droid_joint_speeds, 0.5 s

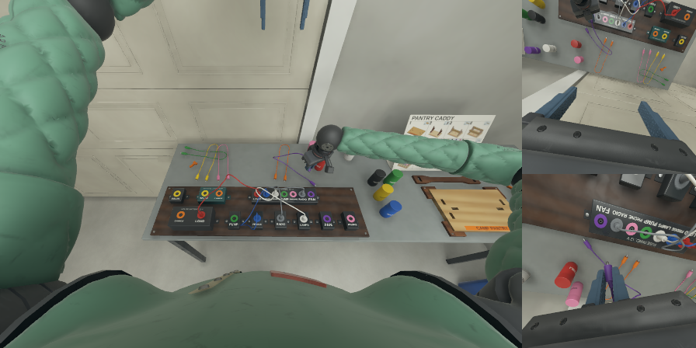R joints 64 57 -87 124 60 -74 44, 624 -218 189, 17 8 -98, -44 90 0, 13. L joints 102 16 -82 79 -81 103 -115, 841 -70 634, 0 0 -100, 0 100 0, 110. Torso joints 868. Base. Head 0 54. Camera 140 -4 816, 58 0 -82, 0 -100 0

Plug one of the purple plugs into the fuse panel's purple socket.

[-0.29, 0.34, -0.02, 0.23, -0.61, 0.71, -0.15, 1.00, 0.00, 0.00, 0.00, -0.01, 0.00, 0.00, -0.01, 0.00, 0.000, 0.000, 0.000, 0.000, 0.00, 0.00]
